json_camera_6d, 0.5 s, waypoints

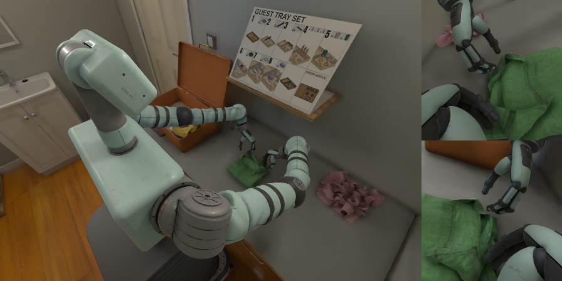R 273 123 945, -24 84 48, -27 -53 80, 30, tips 12 19 104, 18 60 105, 3 62 105. L 179 51 1024, -25 84 48, -91 -38 18, 29, tips 13 -18 104, 17 -61 105, 3 -60 105. Base. Camera 836, -7 -69 -72
{"right": {"position": [0.273, 0.123, 0.945], "rotation": [-0.933, -0.065, -0.353, -0.267, -0.534, 0.803], "gripper": 0.030, "thumb": [0.012, 0.019, 0.104], "index": [0.018, 0.060, 0.105], "middle": [0.003, 0.062, 0.105]}, "left": {"position": [0.179, 0.051, 1.024], "rotation": [-0.338, 0.392, -0.856, -0.907, -0.378, 0.185], "gripper": 0.029, "thumb": [0.013, -0.018, 0.104], "index": [0.017, -0.061, 0.105], "middle": [0.003, -0.060, 0.105]}, "base": [0.000, 0.000, 0.000]}

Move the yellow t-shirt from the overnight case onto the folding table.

{"right": {"position": [0.284, 0.106, 0.894], "rotation": [-0.965, 0.155, -0.210, -0.259, -0.656, 0.708], "gripper": 0.030, "thumb": [0.012, 0.018, 0.104], "index": [0.018, 0.060, 0.105], "middle": [0.003, 0.061, 0.105]}, "left": {"position": [0.155, 0.002, 1.002], "rotation": [-0.381, 0.598, -0.705, -0.924, -0.280, 0.262], "gripper": 0.029, "thumb": [0.013, -0.018, 0.104], "index": [0.017, -0.060, 0.105], "middle": [0.003, -0.060, 0.105]}, "base": [0.000, 0.000, 0.000]}
